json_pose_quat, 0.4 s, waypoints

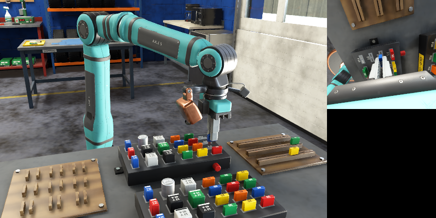R 546 327 75, 0 0 -100, 100 7 0, 8. Camera 1283 1 460, -91 22 -36, 23 97 0
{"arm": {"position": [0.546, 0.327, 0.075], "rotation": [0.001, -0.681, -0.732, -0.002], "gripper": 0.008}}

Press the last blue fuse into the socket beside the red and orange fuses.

{"arm": {"position": [0.546, 0.327, 0.065], "rotation": [0.000, -0.681, -0.732, -0.001], "gripper": 0.000}}
